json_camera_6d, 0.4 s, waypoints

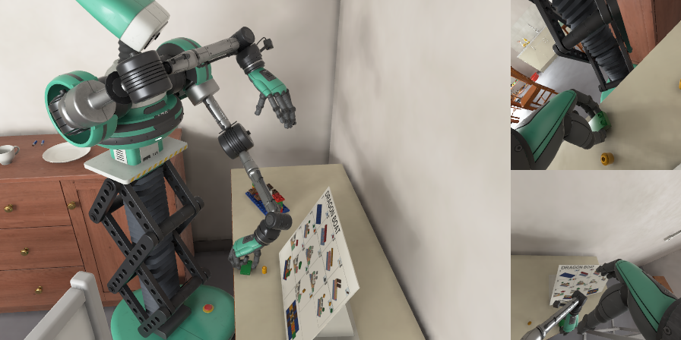R 53 -148 1217, 1 86 50, 78 30 -54, 96, tips 15 -12 123, 21 106 124, 4 106 125, -13 107 122, -28 104 102. L -28 302 1400, 3 86 51, 99 6 -16, 29, tips 15 -25 125, 24 -69 125, 6 -69 125, -10 -40 66, -22 -39 60. Base. Camera 1700, -2 -87 -50
{"right": {"position": [0.053, -0.148, 1.217], "rotation": [0.621, -0.402, 0.673, 0.784, 0.304, -0.542], "gripper": 0.096, "thumb": [0.015, -0.012, 0.123], "index": [0.021, 0.106, 0.124], "middle": [0.004, 0.106, 0.125], "ring": [-0.013, 0.107, 0.122], "little": [-0.028, 0.104, 0.102]}, "left": {"position": [-0.028, 0.302, 1.400], "rotation": [0.167, -0.503, 0.848, 0.986, 0.062, -0.157], "gripper": 0.029, "thumb": [0.015, -0.025, 0.125], "index": [0.024, -0.069, 0.125], "middle": [0.006, -0.069, 0.125], "ring": [-0.010, -0.040, 0.066], "little": [-0.022, -0.039, 0.060]}, "base": [0.000, 0.000, 0.000]}

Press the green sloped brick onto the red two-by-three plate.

{"right": {"position": [0.053, -0.148, 1.217], "rotation": [0.621, -0.402, 0.673, 0.784, 0.303, -0.542], "gripper": 0.096, "thumb": [0.015, -0.012, 0.123], "index": [0.021, 0.106, 0.124], "middle": [0.004, 0.106, 0.125], "ring": [-0.013, 0.107, 0.122], "little": [-0.028, 0.104, 0.102]}, "left": {"position": [-0.025, 0.279, 1.400], "rotation": [0.146, -0.504, 0.851, 0.989, 0.051, -0.139], "gripper": 0.011, "thumb": [0.019, -0.063, 0.108], "index": [0.021, -0.051, 0.120], "middle": [0.005, -0.052, 0.118], "ring": [-0.010, -0.040, 0.063], "little": [-0.021, -0.039, 0.058]}, "base": [0.000, 0.000, 0.000]}
